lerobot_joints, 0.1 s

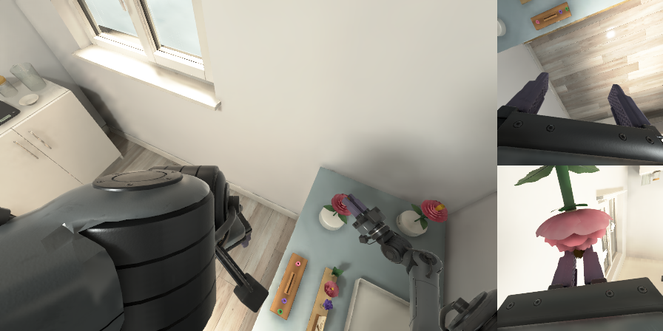R joints -19 3 63 78 -65 22 -8, 319 -537 1007, 100 -1 -2, 1 100 0, 16. L joints 152 3 -117 119 -37 44 -148, 319 -34 1364, 0 0 -100, 0 100 0, 94. Torso joints 716. Base. Camera 220 -38 1757, 47 -30 -83, -53 -85 0
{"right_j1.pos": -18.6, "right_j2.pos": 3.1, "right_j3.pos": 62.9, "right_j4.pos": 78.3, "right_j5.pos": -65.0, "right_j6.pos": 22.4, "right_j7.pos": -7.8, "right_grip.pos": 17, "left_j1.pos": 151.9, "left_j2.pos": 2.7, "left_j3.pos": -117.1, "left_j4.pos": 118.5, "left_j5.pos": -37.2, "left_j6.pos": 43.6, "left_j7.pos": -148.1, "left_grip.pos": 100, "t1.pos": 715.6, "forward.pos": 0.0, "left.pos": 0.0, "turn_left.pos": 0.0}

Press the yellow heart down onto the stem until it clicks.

{"right_j1.pos": -18.5, "right_j2.pos": 3.5, "right_j3.pos": 62.3, "right_j4.pos": 76.5, "right_j5.pos": -64.6, "right_j6.pos": 22.7, "right_j7.pos": -8.8, "right_grip.pos": 9, "left_j1.pos": 152.0, "left_j2.pos": 2.7, "left_j3.pos": -117.1, "left_j4.pos": 118.6, "left_j5.pos": -37.2, "left_j6.pos": 43.7, "left_j7.pos": -148.1, "left_grip.pos": 100, "t1.pos": 715.0, "forward.pos": 0.0, "left.pos": -0.1, "turn_left.pos": 0.0}
